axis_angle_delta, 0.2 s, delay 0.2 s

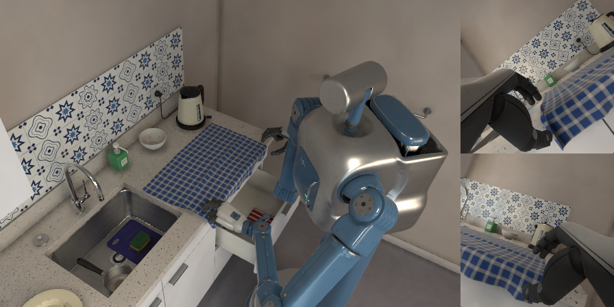R 44 -657 960, 75 -16 -64, 50 -49 71, 75, tips 21 18 177, 34 114 178, 9 115 178, -14 58 93, -31 56 82. L 458 -245 957, 50 -50 -71, -50 50 -71, 75, tips 22 -18 177, 34 -115 178, 9 -115 178, -14 -57 94, -31 -57 83. Camera 726 867 2432, -21 -70 -68, -97 25 5

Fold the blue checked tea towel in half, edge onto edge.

right position: -1.8 1.8 0.5; rotation: -0.14 -0.84 0.52 3.8; gripper: 7.6; thumb: 0.0 -0.1 0.0; index: 0.0 0.1 0.0; middle: 0.0 0.1 0.0; ring: 0.0 -0.1 0.1; little: 0.1 -0.1 0.2
left position: -1.7 1.6 -0.2; rotation: -0.70 -0.71 -0.01 6.0; gripper: 7.5; thumb: 0.0 0.0 0.0; index: 0.0 0.0 0.0; middle: 0.0 0.0 0.0; ring: 0.0 0.0 0.0; little: 0.0 0.1 0.1
